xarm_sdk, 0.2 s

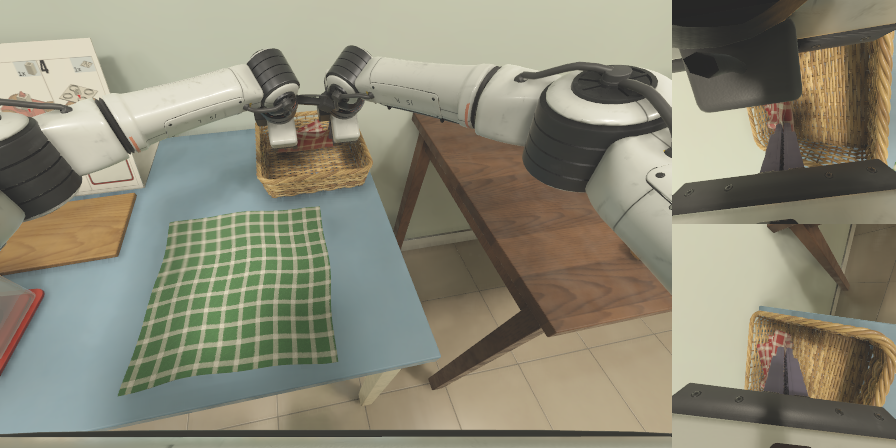R 738 5 897, 61 11 -79, -77 -14 -62, 3. L 713 118 903, 61 11 -79, -77 -14 -62, 2. Base. Head 0 52. Camera 145 0 1298, 62 0 -79, 0 -100 0
right.set_servo_cartesian([738.5, 4.7, 896.7, -141.8, -0.1, -79.6])
right.set_gripper_position(19)
left.set_servo_cartesian([713.3, 118.0, 902.7, -141.8, -0.2, -79.6])
left.set_gripper_position(16)
base.move(0.0, 0.0, 0.0)
head.move(-0.1, 52.0)

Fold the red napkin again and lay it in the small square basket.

right.set_servo_cartesian([729.1, 2.8, 887.2, -145.3, 0.1, -79.6])
right.set_gripper_position(35)
left.set_servo_cartesian([703.9, 116.1, 893.1, -145.4, 0.0, -79.6])
left.set_gripper_position(0)
head.move(-0.2, 52.0)
